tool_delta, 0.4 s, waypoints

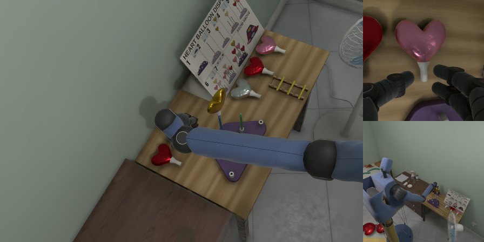R -211 1452 650, 12 97 23, 52 -26 82, 28, tips 0 -26 177, 15 25 179, -15 25 178. Base. Camera 1526, -14 89 43, 99 16 0

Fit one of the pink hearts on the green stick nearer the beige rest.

R500501548500502501501t500500500i500500500m500500500 B500500500
